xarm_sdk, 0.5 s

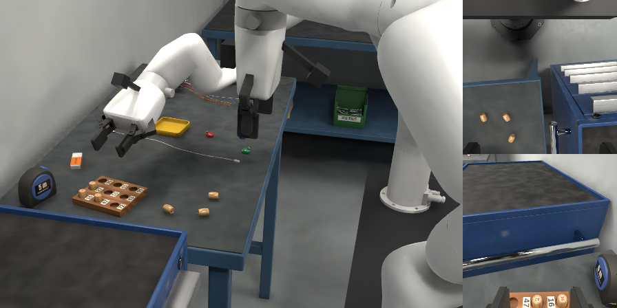R 661 69 116, 15 92 -37, 99 -16 0, 50. L 340 194 269, 0 0 -100, 0 100 0, 89. Camera 152 1022 645, 23 -86 -46, -96 -28 3
right.set_servo_cartesian([660.9, 69.3, 116.1, 179.8, -68.0, 81.0])
right.set_gripper_position(480)
left.set_servo_cartesian([340.5, 193.6, 268.8, 180.0, 0.0, -180.0])
left.set_gripper_position(850)

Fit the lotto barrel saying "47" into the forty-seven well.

finish()
